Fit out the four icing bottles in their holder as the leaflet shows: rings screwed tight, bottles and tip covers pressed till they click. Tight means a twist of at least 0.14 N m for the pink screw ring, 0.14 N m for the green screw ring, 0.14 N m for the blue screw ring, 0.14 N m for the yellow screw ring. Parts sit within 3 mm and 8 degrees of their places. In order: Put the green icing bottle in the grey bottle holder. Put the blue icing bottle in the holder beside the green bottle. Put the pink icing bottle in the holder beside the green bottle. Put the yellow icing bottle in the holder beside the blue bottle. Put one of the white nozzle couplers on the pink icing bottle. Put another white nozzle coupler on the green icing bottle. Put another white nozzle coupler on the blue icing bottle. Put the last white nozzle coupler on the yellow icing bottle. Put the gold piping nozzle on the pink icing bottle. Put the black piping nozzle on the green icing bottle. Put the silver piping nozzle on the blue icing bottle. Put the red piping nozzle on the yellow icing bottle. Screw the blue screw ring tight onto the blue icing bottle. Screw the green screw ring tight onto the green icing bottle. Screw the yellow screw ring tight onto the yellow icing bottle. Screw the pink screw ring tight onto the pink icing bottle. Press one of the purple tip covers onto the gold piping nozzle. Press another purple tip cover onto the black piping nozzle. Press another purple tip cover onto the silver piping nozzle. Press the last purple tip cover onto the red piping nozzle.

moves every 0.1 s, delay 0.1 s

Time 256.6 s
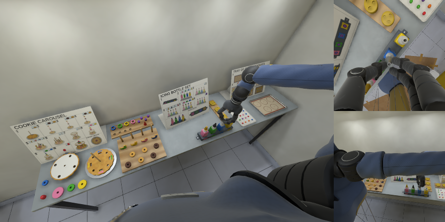C550 R603680382500600500581500441006t500484677i515514678m485510678e680548316 E485550

R500508499
R500505498
hold
hold
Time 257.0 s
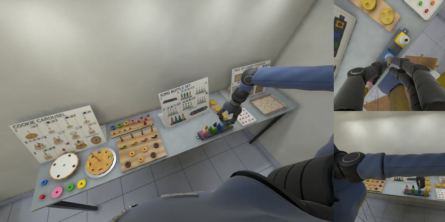C550 R603683381500600500581500441006t500484677i515514678m485510678e680548316 E485550

R499499499
Ri500499500
hold
Rt500499500i500501500m500501500
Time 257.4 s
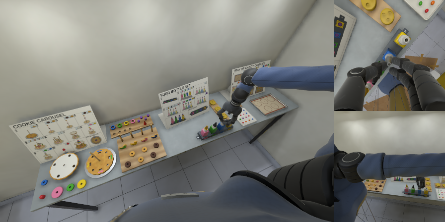C550 R603683381500600500581500441006t500484677i515515678m485510678e680548317 E485550

Rt500497500i500502500m500503500
Rt500496500i500504500m500504500
Rt500496500i500504500m500504500
Rt500499500i500502500m500506500
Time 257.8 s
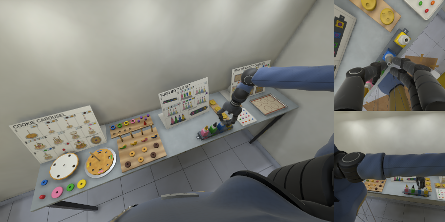C550 R603683381500600500581500441013t500480677i515518678m485513678e680548317 E485550

hold
hold
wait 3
R500500498
hold
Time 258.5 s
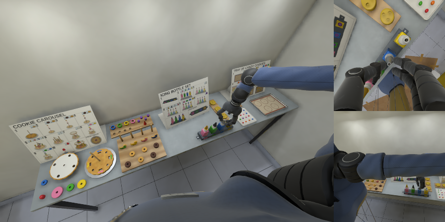C550 R603683381500600500581500441016t500480677i515518678m485518678e680548317 E485550

hold
R500499499
hold
R500497499
R499490499
R498482498
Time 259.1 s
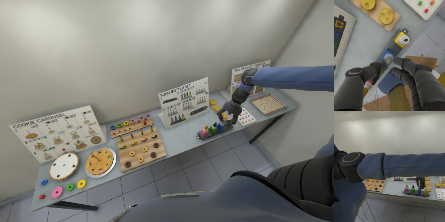C550 R603682381500600500581500441016t500480677i515518678m485518678e680548316 E485550

R494477498
R486475499
R470476502
R453478503e473488542
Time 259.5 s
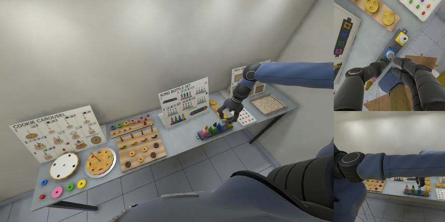C550 R599673381499600500581501441016t500480677i515518678m485518678e679546318 E485550

R442482504
R439485504
R438488503
R438489503e453490553
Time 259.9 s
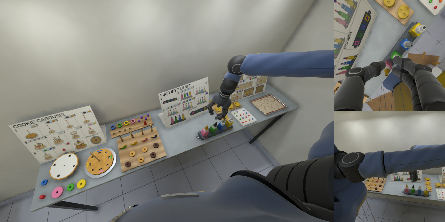C550 R572665383500600500581500441016t500480677i515518678m485518678e665541337 E485550

R437491504e449491552
R436492505e448493549
R437495504e446496546
R438495504
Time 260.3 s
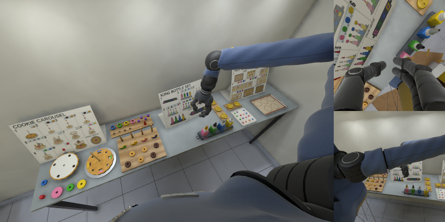C550 R549662385500600500581500441016t500480677i515518678m485518678e645538356 E485550

R438498503
R438499504
R439501504e439502533
R438502504e435501531
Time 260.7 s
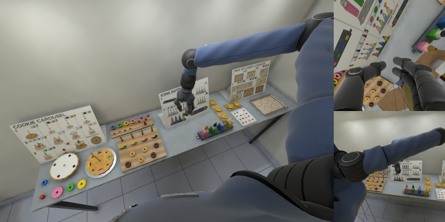C550 R519662387500600500581500441016t500480677i515518678m485518678e621537371 E485550

R439504504
R438506504
R440512504
R439513505e434514517
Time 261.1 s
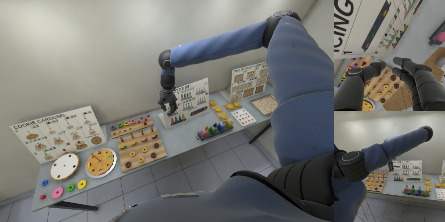C550 R496666389500600499581500441016t500480677i515518678m485518678e596541381 E485550

R441518504e436514514
R444523503
R449529504
R455539503
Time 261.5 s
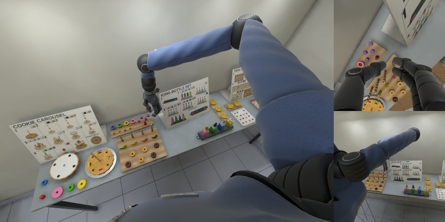C550 R468676391500600499581499441016t500480677i515518678m485518678e571547386 E485550

R468547502
R481551501
R494541500501500501500
R501527500
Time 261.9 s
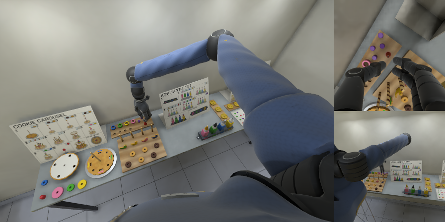C550 R458693391500600499581499441016t500480677i515518678m485518678e558561386 E485550

R503512500
hold
R502500499
hold
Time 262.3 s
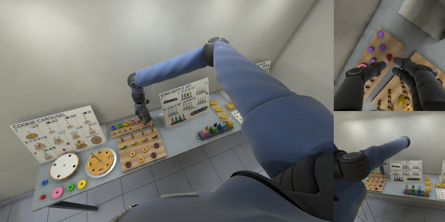C550 R458698391500600500581500441016t500480677i515518678m485518678e558563385 E485550

hold
hold
R502499500
R503499500
hold
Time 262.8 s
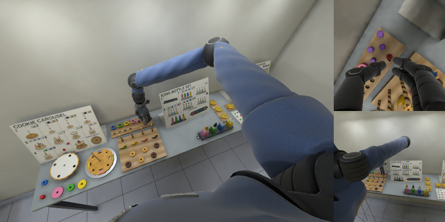C550 R458698391500600500581500441016t500480677i515518678m485518678e558563385 E485550

R502500499
hold
hold
R501504499
R500509499
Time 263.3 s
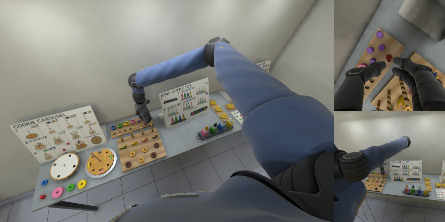C550 R458700391500600500581500441016t500480677i515518678m485518678e558564385 E485550

R500513498
R500513499e490509499
R501512499
R502510500t500505500i500495500m500496500
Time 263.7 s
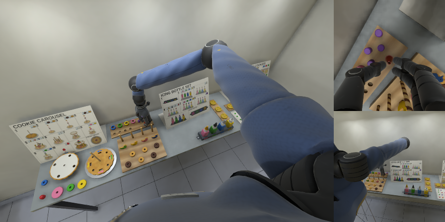C550 R458704391500600500581500441016t500480677i515518678m485518678e556566385 E485550

R502506500i500494500
R502502499t500505500m500495500
Rt500501500i500499500m500495500
Rm500495500
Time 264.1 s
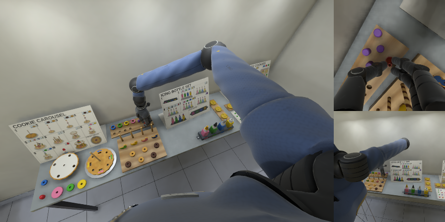C550 R458706391500600500581500441007t500484677i515515679m485512678e556567385 E485550

Rm500495500
Ri500499499m500495500
Rt500503499i500497499m500500499
Rm500502500
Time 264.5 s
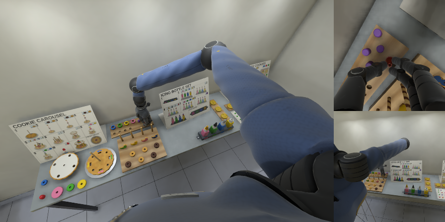C550 R458706391500600500581500441005t500484677i515515679m485508678e557567385 E485550

hold
Rt500502499
hold
hold
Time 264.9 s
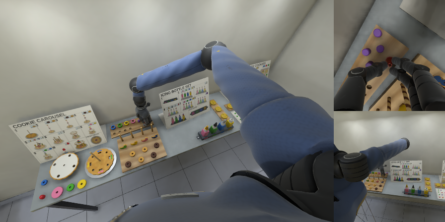C550 R458706391500600500581500441006t500485677i515515679m485511678e557567385 E485550

R501497499
R501492499
R501484500
R501474500
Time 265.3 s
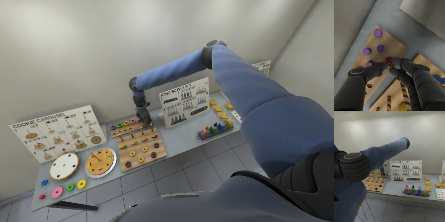C550 R458703391499600500581500441006t500485677i515515679m485511678e557565385 E485550

R501458499
R503445499
R512440499e513463502
R524443498
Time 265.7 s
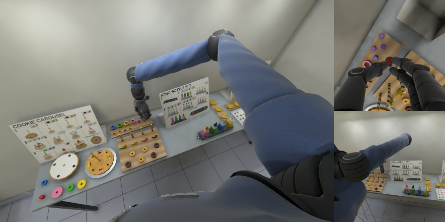C550 R462680392499600501581501441006t500485677i515515679m485511678e563553386 E485550

R538453498
R551464497
R560474498
R563481497
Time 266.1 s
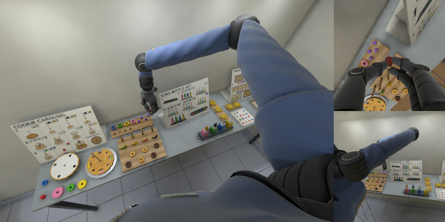C550 R479667391499600501581501441006t500485677i515515679m485511678e584542384 E485550

R564487497e553490487
R564491497
R564493497
R565496497
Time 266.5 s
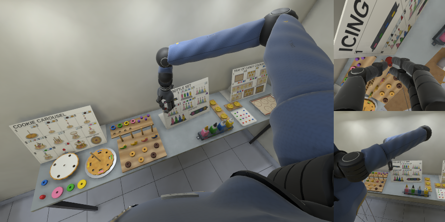C550 R506662390499600501581501441006t500485677i515515679m485511678e610538376 E485550

R565498497e551500477
R565500497e551501474
R564501497e549502472
R564503496e547504470
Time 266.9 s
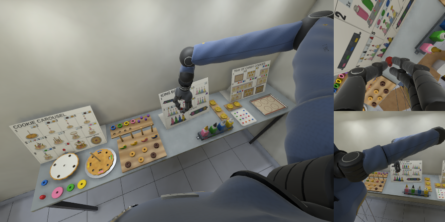C550 R533661390499600500581501441006t500485677i515515679m485511678e634537364 E485550

R563503497e544503469
R563506497e543506467
R563506497e540507466
R563507496e537508465
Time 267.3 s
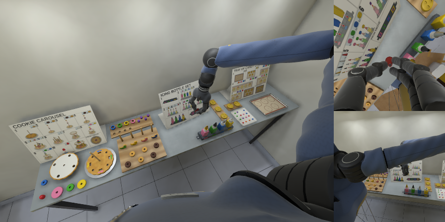C550 R560663389499600500581500441006t500485677i515515679m485511678e655539347 E485550

R563508497e535508464
R562509497e531508465
R562509497e529506465
R562510497
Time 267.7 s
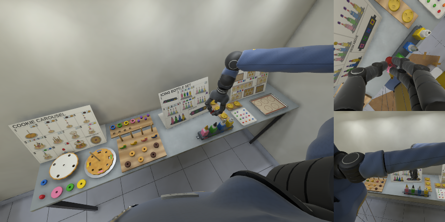C550 R590668389499600500581500441006t500485677i515515679m485511678e672542329 E485550

R561512497
R560514497
R554514497
R546514498
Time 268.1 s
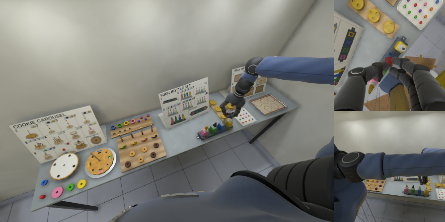C550 R612673388499600499581500441006t500485677i515515679m485511678e682547312 E485550

R529512498
R514510498
R504505499
hold
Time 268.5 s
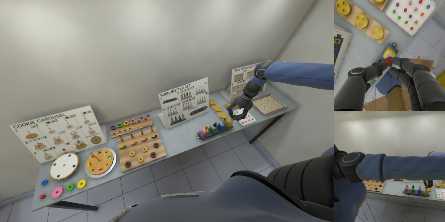C550 R620678388500600499581500441006t500485677i515515679m485511678e684548308 E485550

R499499499
hold
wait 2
R498499499
R496498499
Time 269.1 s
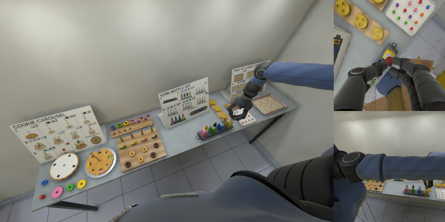C550 R620678388500600500581500441006t500485677i515515679m485511678e684548308 E485550

hold
hold
R500500498
R501506499
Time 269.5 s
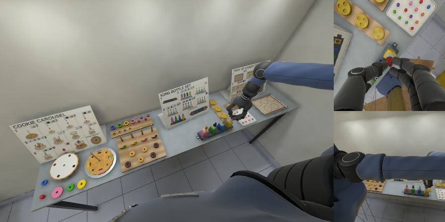C550 R619678388500600500581500441006t500485677i515515679m485511678e684548309 E485550

R501511500
R501512500
R500510499e494499512
Re495498511
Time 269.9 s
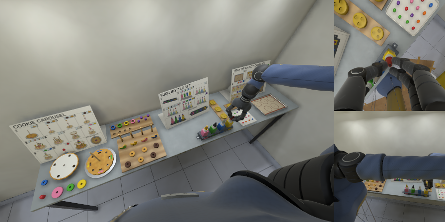C550 R620683389500600499581500441006t500485677i515515679m485511678e683549310 E485550

R499500498
hold
hold
Rt500501500
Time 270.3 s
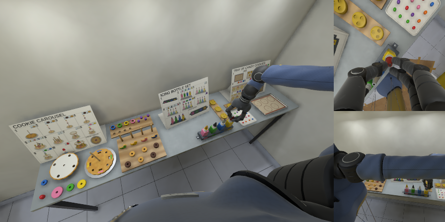C550 R620683388500600500581500441006t500485677i515515679m485511678e683548311 E485550

Ri500499500
Rt500499500i500501500m500501500
Rt500498500i500502500m500503500
Rt500496500i500504500m500504500
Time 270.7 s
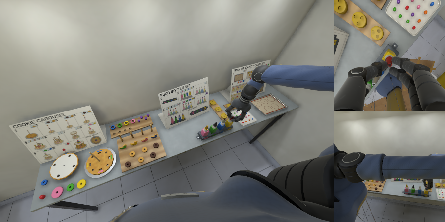C550 R620683388500600500581500441009t500483677i515516679m485512678e683548311 E485550

Rt500496500i500504500m500505500
Rt500498500m500506500
Ri500501499
hold
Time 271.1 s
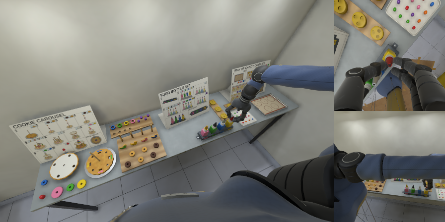C550 R620683388500600500581500441016t500480677i515519679m485517678e683548311 E485550

hold
Ri500499500
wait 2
R499490499t500492500i500508500m500508500
R496481498t500488500i500512500m500512500
R484474496
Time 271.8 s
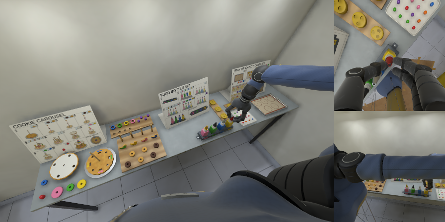C550 R619679388500600500581500441027t500474677i515524678m485524678e683548309 E485550

R469472493
R452476491500502500500
R442483490499504500500e479491538
R437489490499507500500e471490547
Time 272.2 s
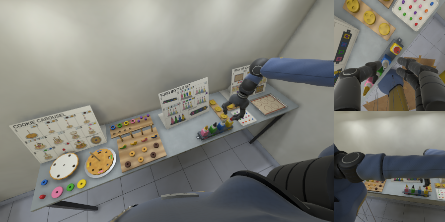C550 R605670386500600500580500440039t500468677i515530678m485530678e680545317 E485550

R437492490499509500500e469492548
R437495489499512501500e467494547
R436496490499514501500e463495549
R435497491499514501500e456495552
